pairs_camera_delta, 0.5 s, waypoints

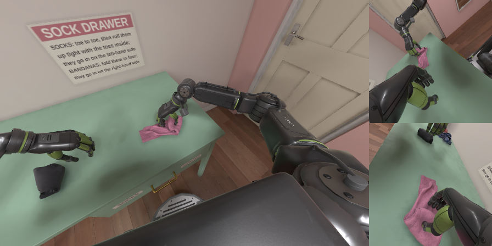R -80 6 631, 7 61 79, -100 9 2, 44, tips 15 15 124, 21 74 125, 4 74 125, -12 74 121, -28 77 109. L -370 120 446, 0 61 80, -87 39 -29, 31, tips 15 -24 124, 21 -70 125, 4 -70 125, -12 -70 122, -28 -73 109. Base. Head -18 52. Camera 722, 0 -61 -79

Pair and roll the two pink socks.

R: position x=-1 y=-25 z=-32 rotation rx=+0.0 ry=-1.5 rz=+1.2 grip=+5 thumb thumb_x=+0 thumb_y=+0 thumb_z=+1 index index_x=+0 index_y=+5 index_z=+0 middle middle_x=+0 middle_y=+5 middle_z=+0 ring ring_x=+0 ring_y=+5 ring_z=+0 little little_x=+0 little_y=+5 little_z=+0 | L: position x=+0 y=+0 z=+0 grip=+1 thumb thumb_x=+0 thumb_y=+0 thumb_z=+0 index index_x=+0 index_y=+0 index_z=+0 middle middle_x=+0 middle_y=+0 middle_z=+0 little little_x=+0 little_y=+0 little_z=+0 | base forward=+0 left=+0 turn_left=+0.0
